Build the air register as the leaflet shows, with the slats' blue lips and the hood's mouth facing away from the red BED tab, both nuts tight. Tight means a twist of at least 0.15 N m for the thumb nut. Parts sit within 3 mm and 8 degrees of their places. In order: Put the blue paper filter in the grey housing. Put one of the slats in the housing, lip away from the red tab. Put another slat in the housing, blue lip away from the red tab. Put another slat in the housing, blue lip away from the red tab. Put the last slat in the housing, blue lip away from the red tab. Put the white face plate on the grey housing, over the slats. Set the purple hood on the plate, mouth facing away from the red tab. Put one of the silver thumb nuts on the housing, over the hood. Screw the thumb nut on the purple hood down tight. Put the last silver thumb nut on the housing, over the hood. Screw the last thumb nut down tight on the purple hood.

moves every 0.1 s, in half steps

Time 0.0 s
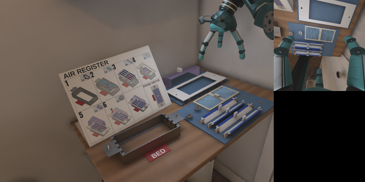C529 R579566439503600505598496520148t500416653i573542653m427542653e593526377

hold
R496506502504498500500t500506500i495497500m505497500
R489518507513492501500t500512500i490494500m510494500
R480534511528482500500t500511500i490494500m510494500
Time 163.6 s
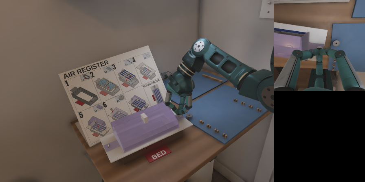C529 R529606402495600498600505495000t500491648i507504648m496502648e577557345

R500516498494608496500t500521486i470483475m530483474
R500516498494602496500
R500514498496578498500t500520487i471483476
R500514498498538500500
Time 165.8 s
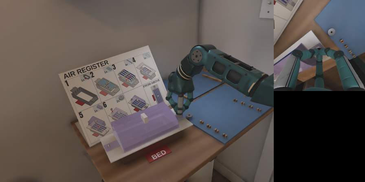C529 R529606402495600499576503436000t500489649i507504649m496502649e582557337

R498498498498498498500t500521487i472484477m528484475
R498494498500468500500t500522486i470482474m530482472
R498496498504426502500m531482472
R500498498504402502500t500520487i470483474
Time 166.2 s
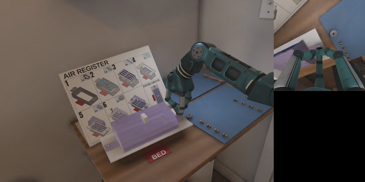C529 R529605401496600498591503458000t500493648i506503649m496502650e581557339

R500498502506392502500
R500500504506390504500m532482471
R500500504504388504500
R500502502502418502500t500517489i473484477m529483475
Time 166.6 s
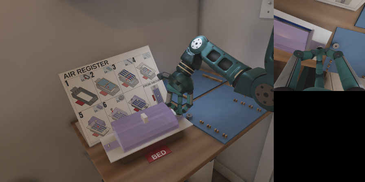C529 R529605401495600498596505528000t500493648i506503650m496502650e575557349

Rt500511493i480488485m522487483
R500502500500494500500t500505497i487492491m515492490
Rt500498500i495497497m507496496
Rt500494502i501500500m501500499
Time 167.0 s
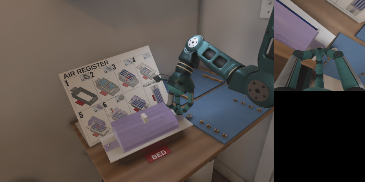C529 R529605401495600498586506551000t500491649i507504650m495503651e574557352

R500500500500500500500
hold
Rt500499500
Rt500500501
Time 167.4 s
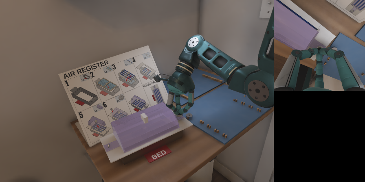C529 R529605401495600498585506552003t500487650i508505651m494503651e574557352

hold
Rt500505499i493496496m507496496
Rt500516491i481489485m520489484
Rt500524484i471483472m529483471
Rt500520487i474485476m527484475
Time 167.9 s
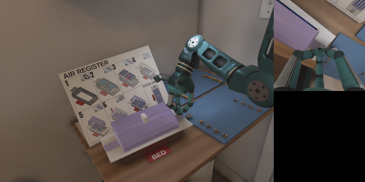C529 R529605401495600498586506551000t500492649i506504649m496502650e574557352

Rt500512492i481489485m520488483
Rt500506496i489494492m513493490
Rt500499500i497498498m505497497
Rt500494502i503502501m499501500
Rm499501501
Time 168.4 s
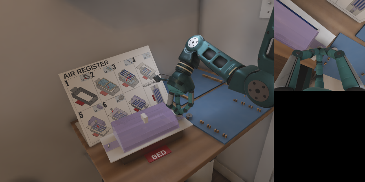C529 R529605401495600498586506551000t500490649i508505649m495503650e574557352

hold
Rt500503499i495497497m505497497
R500498500t500515492i481489486m519489485
R500496500t500524485i471483474m529483472
R502498500500498498500t500519488i475485478m526485476
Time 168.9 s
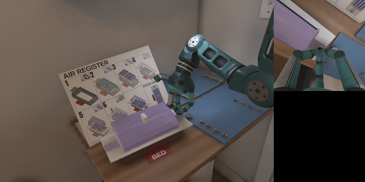C529 R529605401495600498586506551000t500492648i506504648m496503649e574557352

Rt500512493i483490486m519489484
R500510500500498500500t500505497i490494493m512493491
R500520500500506500500t500499500i498499499m504498497
R500516500498546500500t500494502i504502502m498501501
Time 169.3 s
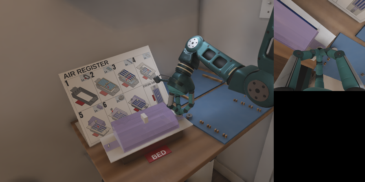C529 R529606401495600498586505551000t500492648i507504648m495503648e574557352

R500512500496588498500t500499500i497498499m504497499
R500512500494610496500t500510494i483490489m518490488
R498514498492612496500t500521487i471483476m528484475
R498512498494608496500t500521486i471483475m529483474
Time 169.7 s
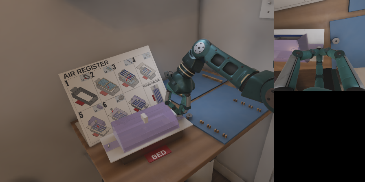C529 R529606402495600498598504481000t500492648i506504648m496502648e579557342

R500512498494600498500t500520487i471483476
R500512498496570498500m530483474
R500512498498530498500i471483476
R500512498500508500500t500520487m531482474
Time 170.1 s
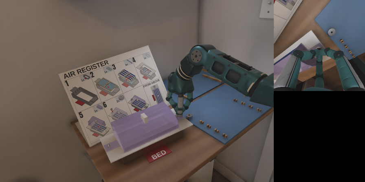C529 R529606402495600498577502436000t500493648i506503648m496502648e582557338

hold
Ri470483475
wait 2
Rt500521487m532482473
hold
Ri469482474
Rt500521486
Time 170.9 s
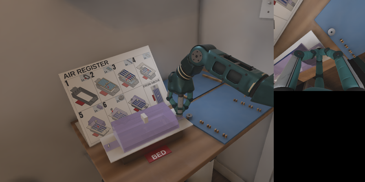C529 R529606402495600499576503435000t500493649i506503649m496502650e583557337

R500512498
R498504498
R498496498498490498500
R498496498500454500500i469482472m532481470
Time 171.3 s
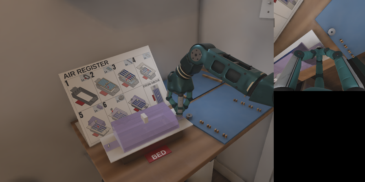C529 R529605401496600497581502441000t500493649i506503650m496502651e582557338

R500498498504418502500
R500498500506398504500
R500498502506390504500
R500500504506388502500t500516489i474485478m528484476
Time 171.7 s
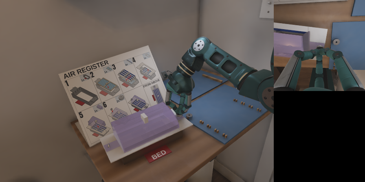C529 R529605401495600498599505514000t500493649i506503650m496502651e578557344

R498500504504394502500t500510493i481489486m521488484
R498508502502430502500t500504497i489494492m513493491
R500518500500478500500t500497500i497498498m505497497
R502518498498538498500t500495501i500500499m501499499
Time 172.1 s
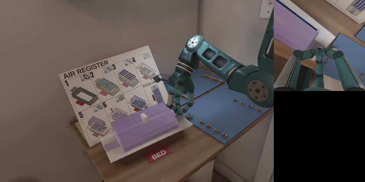C529 R529605401495600498585506552000t500490650i507504650m496503650e574557352

R502518498494586496500m501500500
R502518498492610496500i500500501
R500518500492614496500i500500501
R500518498494610494500t500504498i491495495m509495494
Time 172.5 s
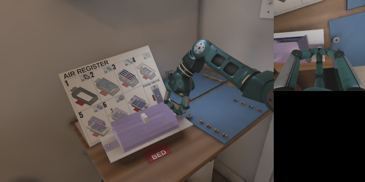C529 R529606402494600498596505474001t500487650i507504650m495503650e579557342

R502518496494604494500t500510495i487493491m513492490
R500510496496574498500t500520488i476486479m524486478
R500498496498534500500t500520488i474485478m526485477
R500492498500484500500t500519488i473485477m527484476
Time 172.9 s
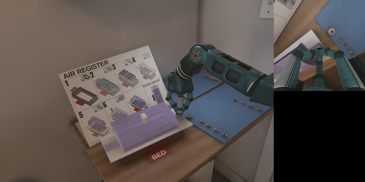C529 R529605401495600497578502438000t500493648i506504648m496502649e582557338

R500492500504436502500t500519488i472484477m529484475
R500498500506406502500t500520487i471484476m530483474
R500500502506394502500i471483475m531482473
R500500504506390504500m531482472
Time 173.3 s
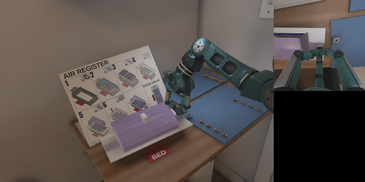C529 R529605401496600498600504503000t500493649i506503649m496502650e578557343

R500498504506388504500t500520486i470483474
R498504502504410502500
R500514500500454500500t500518488i472484476m529483474
Rt500513492i479488483m523487482
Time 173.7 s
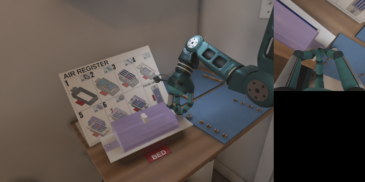C529 R529606401495600498585505552000t500493649i506503649m496502650e574557352

R500500498500502500500t500506496i486492490m516491489
Rt500500499i494496496m507496496
Rt500494502i501501501m501500500
Rm500500499
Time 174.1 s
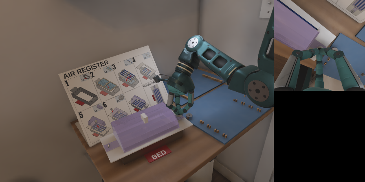C529 R529605401495600498585506552000t500489650i508504650m495503651e574557352

Rt500497501m500500499
Rt500501499i496498497m505497497
Rt500513493i483490487m518490486
Rt500522486i473484474m528484473
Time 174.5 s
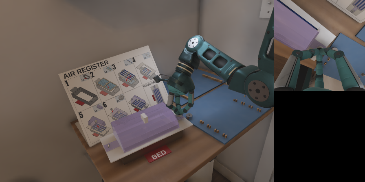C529 R529606401495600498585506552000t500492648i507504649m495503649e574557352

Rt500522486i472484473m529483472
Rt500514491i479488482m522487481
Rt500507495i487492489m515491488
Rt500501499i494497496m507496495
Rt500494502i502501501m499500500
Rt500494502i503502502m498501501
